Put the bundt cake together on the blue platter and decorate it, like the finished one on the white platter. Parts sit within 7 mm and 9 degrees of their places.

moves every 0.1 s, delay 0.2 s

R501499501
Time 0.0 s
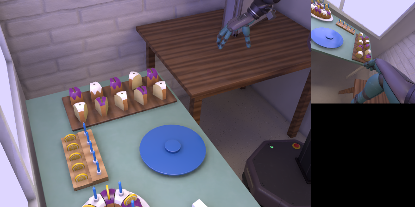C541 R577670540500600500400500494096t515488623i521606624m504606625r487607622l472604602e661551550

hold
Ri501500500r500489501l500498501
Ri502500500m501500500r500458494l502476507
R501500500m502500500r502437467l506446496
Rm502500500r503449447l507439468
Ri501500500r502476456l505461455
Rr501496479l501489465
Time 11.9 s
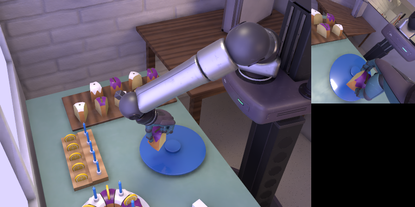C541 R500700442500600500574500567051t515514625i524580625m506580626r490541559l479541554e551594413

hold
hold
R500500502
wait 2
R501499502
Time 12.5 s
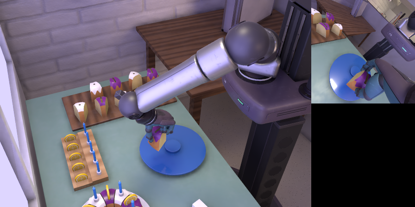C541 R500700442500600500574500567051t515514625i524580625m506580626r490541559l479541554e551594413

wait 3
R502505502498500500500
R503513503497500499500
R504526504
R503537504
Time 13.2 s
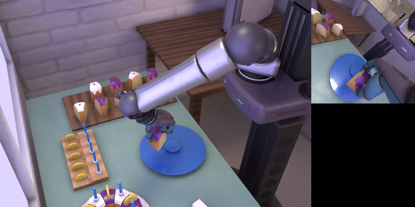C541 R500700442500600499574501567051t515514625i524580625m506580626r490541559l479541554e550594414

R503540504499501500500
R503536503
R503527503
R502519503t500504499i500498500m500498499
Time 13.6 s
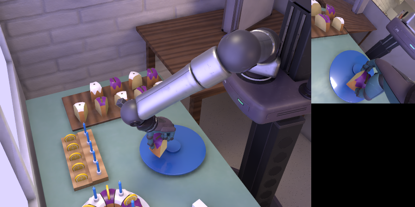C541 R501711443501600497574501567051t515514625i524580625m506580626r490541559l479541554e546600412

R502511502t500501500i500499500m500499500
R501505501t500499500i500501500m500501500
Rt500497500i500504500m500503500
Rt500496500i500506500m500506500
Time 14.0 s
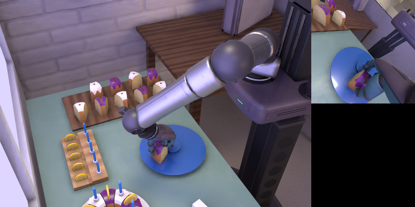C541 R502719444501600497575502566051t515514624i524580625m506580625r490541559l479541554e543605412

Rt500492500i500508500m500508500r500500502l500499502
Rt500494500i500504500m500506500r500498503l500498503
Rt500497500m500502500r500498503
Rr500499503l501499503
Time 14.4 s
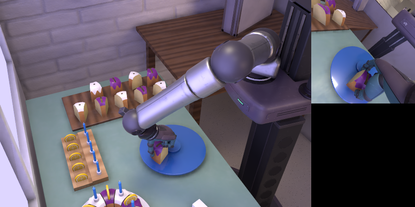C541 R502719444501600497575502566062t515509625i524586626m506586625r490541560l479541554e543605411

R501495501t500496500i500504500m500503500
R501488501r500500502
R501476501i500503500r500500502l500500501
R500463501500499500500l500500501
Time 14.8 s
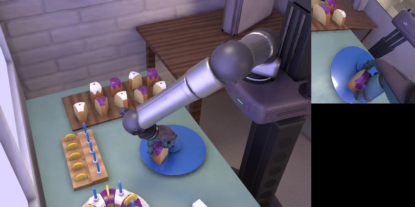C541 R502719444501600497575502566069t515505625i524589626m506588625r491540564l479539558e543605411

R497458504500495500500
R491461508500489500500r499501501
R479471516501483500500
R465481524501480500500
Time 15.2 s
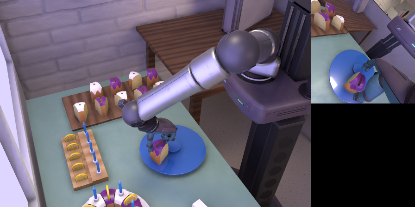C541 R501709444501600497574502567075t515502625i524592626m506591625r491540565l479539559e547598413

R454490532501479500500
R448497536501481501500
R446501538501481501500
R445504539500481501500
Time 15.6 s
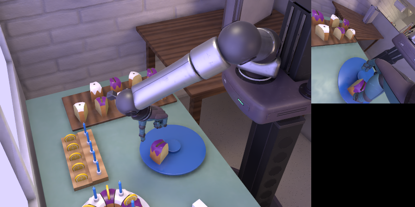C541 R491701450501600498558501582075t515502625i524592626m506591625r490540566l479539559e545595416

R445505538500480501500
R445505539500480501500
R445505538501479501500
R445505539501479501500
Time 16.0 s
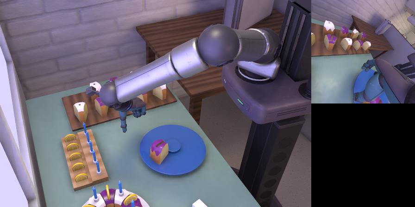C541 R473702463502600498538501592075t515502625i524592626m506591625r490540566l479539559e534599420

R445506538501480501500
R445506538500480501500
R445506538500482501500
R445506538500484502500
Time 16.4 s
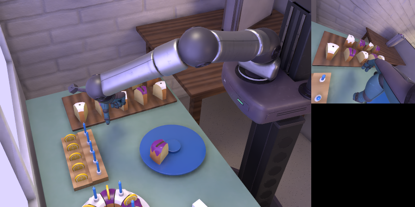C541 R453704475502600499515500599075t515502625i524592626m506591625r490540566l479539559e524605428

R446506538500485502500
R447507537500484502500
R455507532500482501500
R466507524500482501500
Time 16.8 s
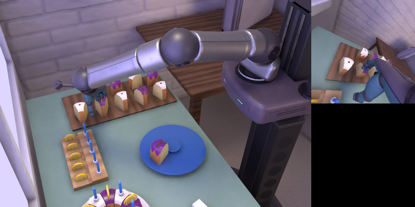C541 R434706488501600500495500600075t515502625i524592626m506591625r490540566l479539559e513611438

R480505514500485501500
R490503507500490501500
hold
hold
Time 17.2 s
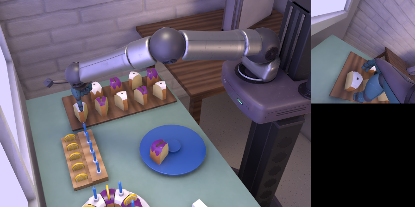C541 R421709497501600500475500597075t515502625i524592626m506591625r490540566l479539559e506616448

hold
hold
R501505500
R500511500500499501500
R500521500
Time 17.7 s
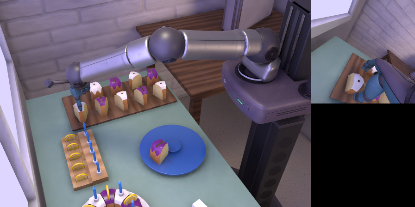C541 R420709497500600500471500596075t515502625i524592626m506591625r490540566l479539559e506616449

R500527500
R501527501
R501522501t500505500i500495500m500494500
R501513501t500511500i500489500m500488500
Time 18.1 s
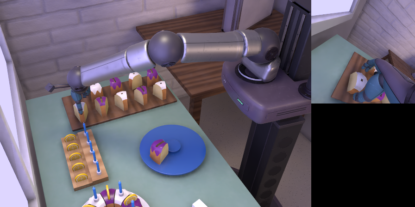C541 R420715497500600500470499595075t515502625i524592626m506591625r490540566l479539559e505620449

R501506500i500489500m500488500
R501502500t500510500i500489500m500489500
Rt500500499i500501500m500499500
R501501500t500504500i499500500m500498499r500500498l500501499
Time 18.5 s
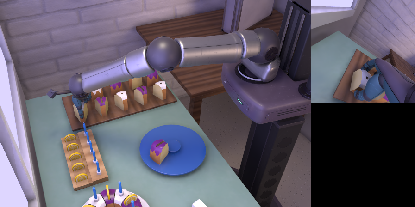C541 R420721497500600500470499595059t515509625i524583626m506582626r490540566l479539559e504624449

Rt500505500m500499499r500500497l501500497
Rt500507500i500497499m500496499
Rr500500497l501500497
R501496501i500497500r500500497
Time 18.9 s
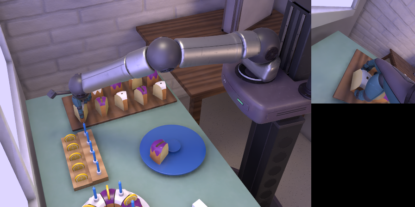C541 R420721497500600500470499595058t515509624i523582626m506582625r490540564l479539557e504624449

R501488501l500501498
R502479500500497500500r500501498
R503473499500492500500
R508471496500486500500
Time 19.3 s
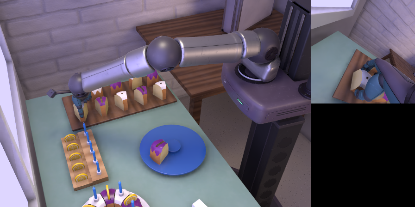C541 R420719497500600500470500595056t515510624i523581625m506581625r490540561l479540555e504623449

R516474492500482500500t501506500i500497500m500496500r500501498l500501499
R527477485500479500500
R538481478500478500500
R546485473500477500500
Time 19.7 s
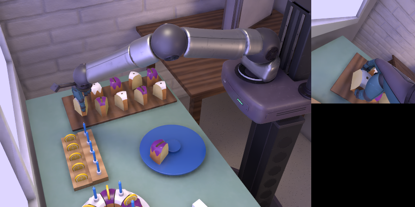C541 R423710495500600500455500589054t515511624i523580626m506580625r490541559l479541554e508613447

R551489471500478500500
R553492470500478500500t499506499i500497499m500496499
R552494470500478499500
R551495471500477499500
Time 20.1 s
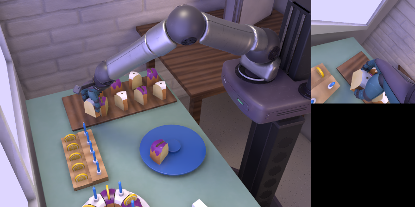C541 R438706486499600500433499574054t516511625i524580626m506579626r490542559l478541553e518597441

R550495472500477499500
R549495472499477500500
R549495472499477500500
R549495472499477500500
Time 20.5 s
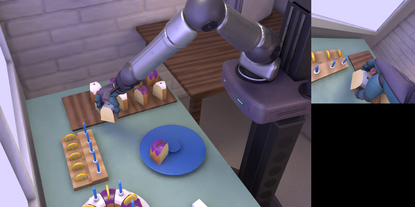C541 R455704476500600501416500554053t515512624i524579625m506579625r490542559l478541553e528585438

R549495472500477499500
R549495472500477499500
R549495473500477500500t501506500i500498500
R549495473500477500500
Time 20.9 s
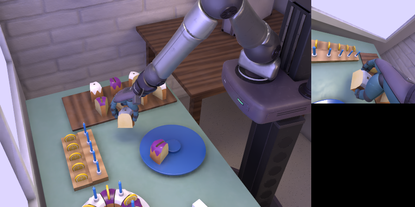C541 R472702467500600500404500529052t515512624i524579625m506579625r490542559l478541553e538577438

R549494473500477500500i500497500m500495499
R544495476500480499500
R535496481499484499500
R523498488499489500500
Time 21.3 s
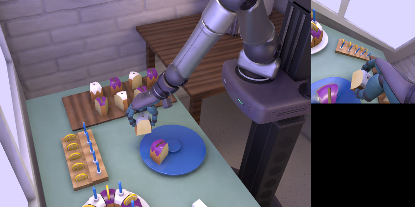C541 R488701457500600501400500502052t515512624i524579625m506578625r490542559l478541553e547571437

R512499494
hold
hold
hold
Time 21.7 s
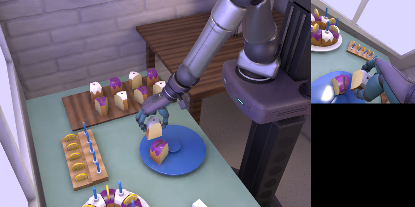C541 R496700452500600500401500490051t515512624i524578625m506578625r490542559l478541553e552569437

hold
R501505500501499500500
R501512500502498501500
R501526500e485531471
R502537500
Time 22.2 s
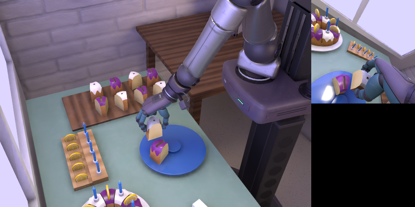C541 R496701452500600501401500489051t515512624i524578625m506578625r490542559l478541553e552569437

R503540501
R503536501
R503527502
R504519502t500505500i500499500m500498500
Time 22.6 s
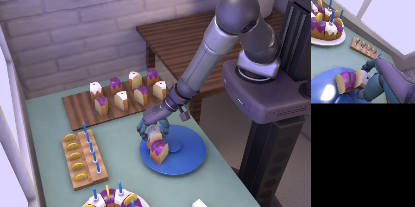C541 R496713452499600502401499488051t515512624i524578625m506578625r490542559l478541553e545581427

R503511502t500502500m500499500
R502505501t500499500i500501500m500501500
R501502501t500497500i500503500m500503500
Rt500495500i500505500m500505500
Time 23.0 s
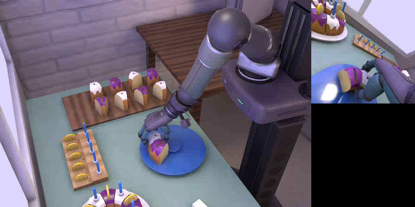C541 R497719452499600502401499488052t515512624i524578625m506578625r490542559l478541553e541590422

Rt500492500i500508500m500509500r500500502l500500502
Rt500496500m500507500
Rt500499500l501498503
Rr500500502l501498503
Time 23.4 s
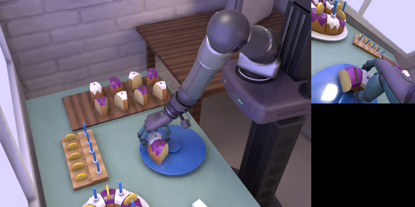C541 R497720452499600502401499488065t515505624i524585625m507585625r490541560l478541554e541590422

R500495501t500497500i500504500m500504500
R500487501i500504500r500500502l500500502
R500474501r500500502l500500502
R501461501500501500500r500500502
R498457506500506500500r500500502
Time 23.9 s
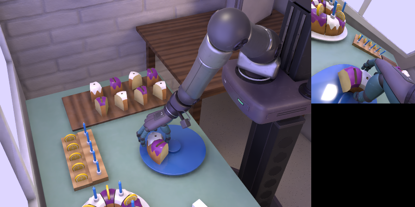C541 R497718452499600502401499488072t515503624i524590625m507590625r490541562l479539558e541589422

R492462513500513500500
R481472525499519500500r500499501
R470483537499521500500r500499501e493489519
R461491547499521500500e476498521
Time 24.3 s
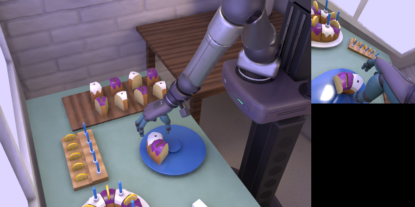C541 R496706453499600502400499494074t515502624i524591625m507591625r490541565l479539559e549575431

R457498553500520500500
R456502555500520500500
R456504555500520500500
R456505555500521500500
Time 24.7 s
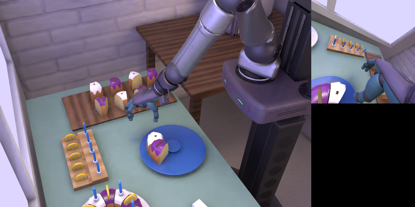C541 R484701467500600501402499518074t515502624i524591625m507591625r490540566l479539559e544572438

R456504555500522500500
R456505555500522500500
R456505554500522501500
R456505555500521501500
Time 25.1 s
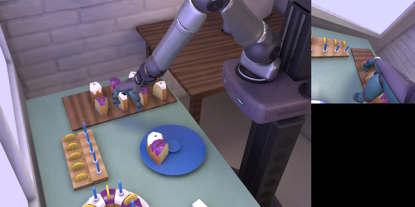C541 R469703485501600501409500542074t515502624i524591625m507591625r490540566l479539559e531577447

R456505554500521501500
R456504554500520500500
R456505554500518500500
R457505554500516501500
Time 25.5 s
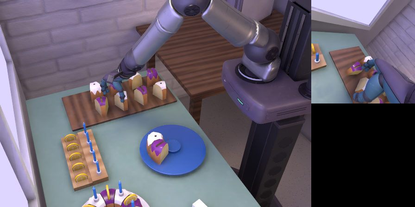C541 R453705503500600501422500563074t515502624i524591625m507591625r490540566l479539559e519584455

R458506553500516501500
R464507546500518501500e476534526
R473507534500519501500e481533516
R483505521500516501500e487526506
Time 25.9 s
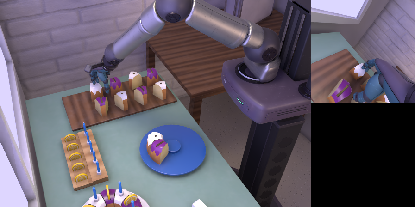C541 R438707521501600500437500578074t515502624i524591625m507591625r490540566l479539559e509594465

R492502510
hold
R500500501500501500500
hold
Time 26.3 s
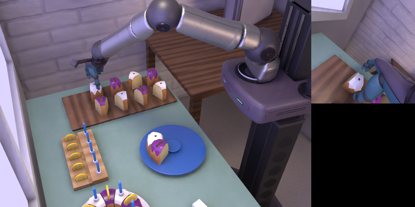C541 R430709531500600500453500588074t515502624i524591625m507591625r490540566l479539559e504603470

hold
hold
hold
hold
R502499500
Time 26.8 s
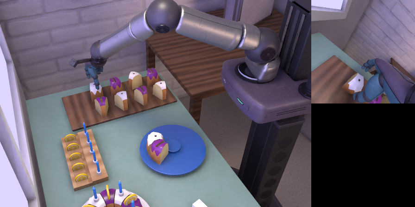C541 R430709531500600500454500589074t515502624i524591625m507591625r490540566l479539559e504603470

R502499499
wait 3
R501504500500501500500
R501510500
R501520499
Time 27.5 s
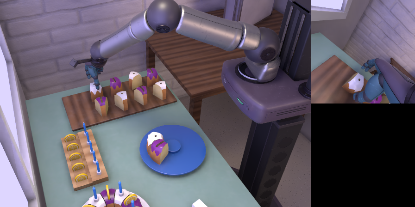C541 R430709531500600500454500589074t515502624i524591625m507591625r490540566l479539559e504603469

R500526499500501500500
R500526500
R500521500t500506500i500493500m500494500
R501513501t500512500i500487500m500488500
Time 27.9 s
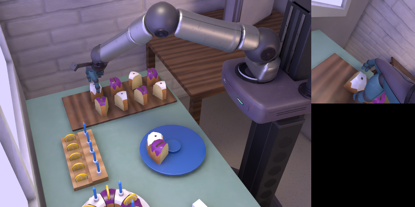C541 R430715530501600500455500589074t515502624i524591625m507591625r490540566l479539559e503608469

Rt500512500i500487500m500488500
Rt500511500i500501500m500489500
Rt500502500i500499500m500500499
Rt500505500i499498500m500500499r500500498l500501498
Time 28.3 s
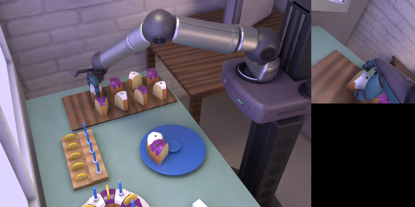C541 R430721531500600500455500589058t515509624i524582625m507583625r490540566l479539559e501612469

Rt500505500m500499499r500500497l501500497
R501500500t500506500i500496500m500497500l501500497
Rr500500497l501500498
R501496500m500497500r500500497l500501498
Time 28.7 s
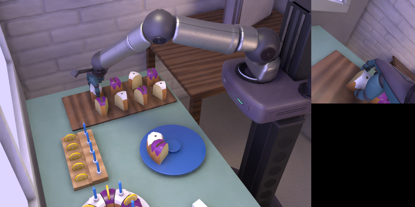C541 R430721531500600500455500589057t515510625i523582625m507583625r490540563l479539557e501612469

R501488500
R501473500
R501454500t500506500i499497500m499497500r500501499l500501499
R508446494500498501500
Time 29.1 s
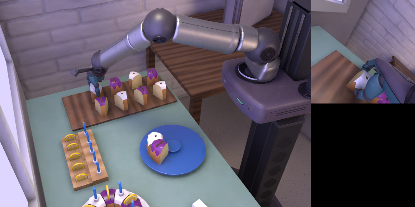C541 R430719530501600500455501589056t515511625i524581625m507582625r490540561l479540555e501611469

R521449483500493500500
R535462471500491500500
R545476462500491500500
R550487456500492500500i500496499m500497499r499501499
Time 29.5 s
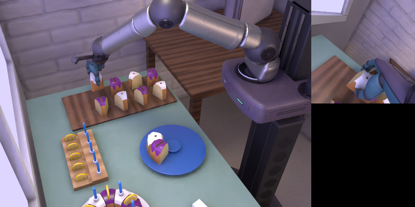C541 R433703528500600500451500587055t515512625i523581625m506581626r490541560l479541554e507598467

R552494454500492500500
R553498454500492500500
R554499455500492500500
R554500455500492499500
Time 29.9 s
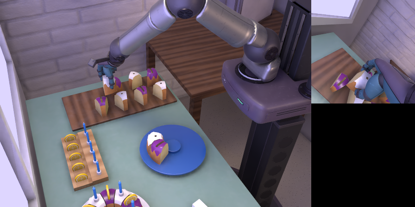C541 R450698513499600500443500582054t515512625i523580625m506580625r490542559l478541554e518585456

R553499455500492499500
R553500455500492499500t500506499i500497500
R553500455500492500500
R554500456500492500500
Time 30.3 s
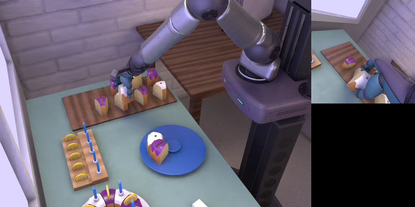C541 R468698497500600500435500576053t515512625i523580625m506580625r490542559l478541554e530580443

R553499456499492500500
R553499456499491500500
R553500456499491499500
R553500455500492499500
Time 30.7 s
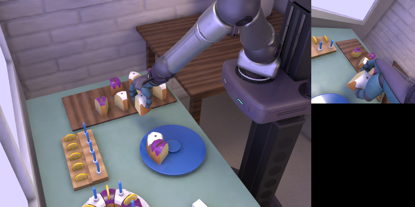C541 R486698482499600500428499570053t515512624i524580625m506580625r490542559l478541554e546577430

R553499455500492499500
R553500455500493500500
R553500456500493500500
R552501457500493500500t500506500i500496500m500497500
